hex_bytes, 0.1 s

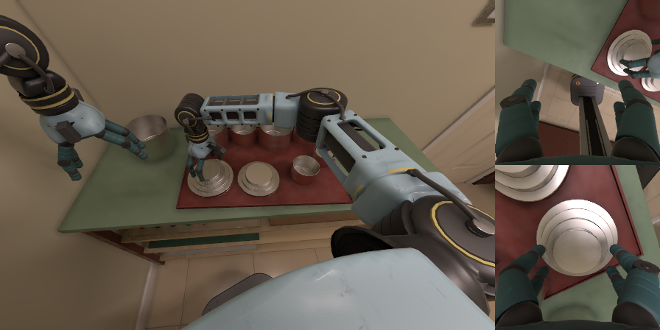R -141 478 379, 0 100 0, -49 0 -87, 91, tips 19 -54 131, 19 54 131, -19 53 131, -19 -54 131. L -310 296 253, 0 100 0, 89 0 45, 112, tips 19 66 131, 19 -66 131, -19 -66 131, -19 66 131. Base. Camera 566, 0 78 62, 100 0 0

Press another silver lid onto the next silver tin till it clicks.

7FF8008368008008002E7800800800800800800800800800800800800800800800800800800000800800800800800800800800800800800800800800800
